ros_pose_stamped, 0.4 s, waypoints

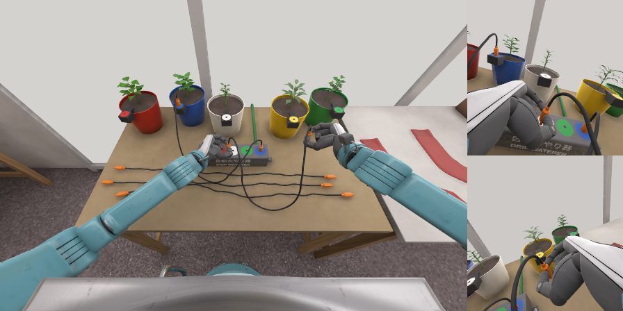R 498 -215 196, 49 67 -55, 81 -59 0, 2, tips 14 35 105, 18 59 108, 6 45 62. L 525 11 105, 29 -80 -53, -94 -34 0, 3, tips 18 -34 106, 18 -59 107, 6 -45 62. Base. Head 0 54. Camera 135 0 592, 59 0 -81, 0 -100 0
right_pose: {position: {x: 0.4984, y: -0.2150, z: 0.1960}, orientation: {x: -0.785, y: -0.397, z: -0.424, w: 0.215}}
right_gripper: {position: 0.0022}
right_thumb: {thumb_x: 0.0144, thumb_y: 0.0349, thumb_z: 0.1054}
right_index: {index_x: 0.0182, index_y: 0.0593, index_z: 0.1077}
right_middle: {middle_x: 0.0062, middle_y: 0.0449, middle_z: 0.0625}
left_pose: {position: {x: 0.5247, y: 0.0105, z: 0.1050}, orientation: {x: 0.716, y: -0.503, z: 0.397, w: 0.277}}
left_gripper: {position: 0.0029}
left_thumb: {thumb_x: 0.0183, thumb_y: -0.0337, thumb_z: 0.1059}
left_index: {index_x: 0.0183, index_y: -0.0586, index_z: 0.1073}
left_middle: {middle_x: 0.0063, middle_y: -0.0447, middle_z: 0.0624}
base: {forward: 0.0000, left: 0.0000, turn_left: 0.000}
head: {pan: 0.000, tilt: 0.941}

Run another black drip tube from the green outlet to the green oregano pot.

right_pose: {position: {x: 0.4984, y: -0.2151, z: 0.1960}, orientation: {x: -0.785, y: -0.397, z: -0.424, w: 0.216}}
right_gripper: {position: 0.0000}
right_thumb: {thumb_x: 0.0159, thumb_y: 0.0391, thumb_z: 0.1038}
right_index: {index_x: 0.0196, index_y: 0.0523, index_z: 0.1034}
right_middle: {middle_x: 0.0063, middle_y: 0.0450, middle_z: 0.0624}
left_pose: {position: {x: 0.5430, y: -0.0405, z: 0.0971}, orientation: {x: 0.692, y: -0.501, z: 0.435, w: 0.284}}
left_gripper: {position: 0.0000}
left_thumb: {thumb_x: 0.0192, thumb_y: -0.0418, thumb_z: 0.1029}
left_index: {index_x: 0.0203, index_y: -0.0506, index_z: 0.1023}
left_middle: {middle_x: 0.0063, middle_y: -0.0447, middle_z: 0.0623}
base: {forward: 0.0000, left: -0.0001, turn_left: 0.000}
